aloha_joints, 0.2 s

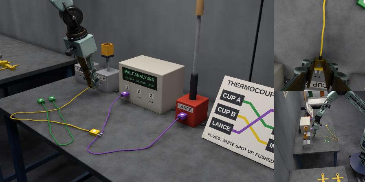R joints 48 45 103 12 17 -23, 618 -630 67, 22 -15 -96, 59 81 1, 25. Torso joints 167. Base. Camera -662 -993 585, 91 11 -39, 11 -99 0
[0.844, 0.788, 1.805, 0.210, 0.296, -0.406, 0.14, 0.167, 0.000, 0.000, 0.000]

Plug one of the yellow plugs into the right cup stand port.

[0.843, 0.791, 1.797, 0.202, 0.301, -0.398, 0.00, 0.167, 0.000, 0.000, 0.000]
